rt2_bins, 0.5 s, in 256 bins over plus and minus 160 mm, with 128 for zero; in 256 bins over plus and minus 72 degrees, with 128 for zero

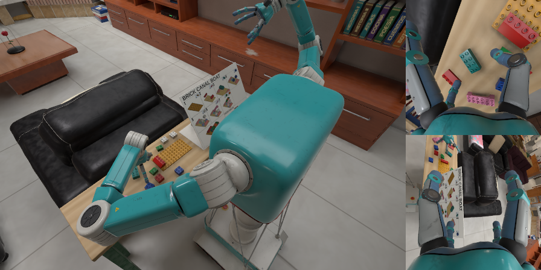R 356 -307 505, 48 69 -54, 82 -58 -1, 126, tips 0 -73 123, 72 0 123, 0 72 123, -72 0 123. L 462 279 80, 33 0 -94, -26 -96 -9, 80, tips 0 47 123, 96 0 108, 0 -46 123, -97 0 108. Base. Camera -119 489 858, 45 -50 -74, -76 -65 -2

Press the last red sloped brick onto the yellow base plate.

0 128 128 128 128 128 128 0 128 128 128 128 128 128 128 128 128 128 128 128 136 158 129 111 132 186 93 128 128 128 128 128 128 128 128 128 128 128 128 128 128 128
